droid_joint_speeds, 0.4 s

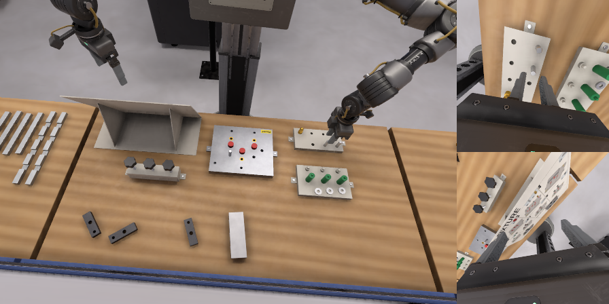R joints 134 49 -133 125 -69 18 -167, 429 -359 333, 0 0 -100, -56 -83 0, 110. L joints 87 61 -121 114 -59 -14 53, 390 414 82, 0 -1 -100, 100 6 0, 28. Torso joints 880. Base. Camera 942 57 857, -48 -4 -88, -14 99 3

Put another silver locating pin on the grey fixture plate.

[0.00, 0.00, 0.00, 0.01, 0.00, 0.00, 0.01, 0.00, -0.01, 0.02, -0.01, -0.01, 0.02, -0.01, -0.03, 0.75, 0.001, 0.000, 0.000, 0.000]
